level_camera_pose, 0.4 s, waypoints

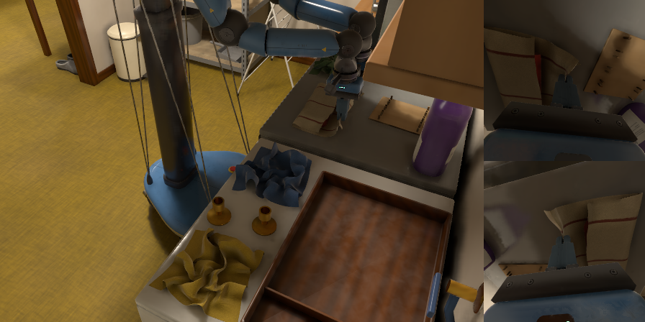R 303 707 991, 9 99 -5, -88 10 46, 2. L 367 707 1115, 9 100 -4, 88 -10 -46, 2. Base. Camera 1610, 0 67 74, 100 0 0
R576677498509599495412510546002 L592677529509600496588490454002 B500500500

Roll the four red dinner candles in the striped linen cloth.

R575677498509599496412510546003 L592676529509599495588490454003
